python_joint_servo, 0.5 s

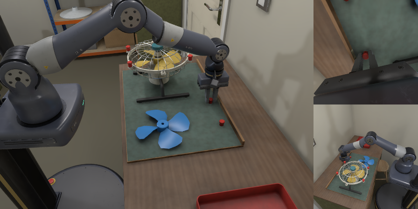R joints -12 74 40 0 66 -85, 685 131 848, 0 0 -100, -99 -12 -1, 18. Torso joints 553. Base. Camera 474 -633 1465, -1 77 -64, 100 -2 -4
arm.servo_j([-0.205, 1.293, 0.699, 0.003, 1.144, -1.483])
arm.gripper.move(0.018)
torso.move(0.553)
base.move(0.000, 0.000, 0.000)

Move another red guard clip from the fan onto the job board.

arm.servo_j([-0.206, 1.293, 0.702, 0.002, 1.140, -1.481])
arm.gripper.move(0.030)
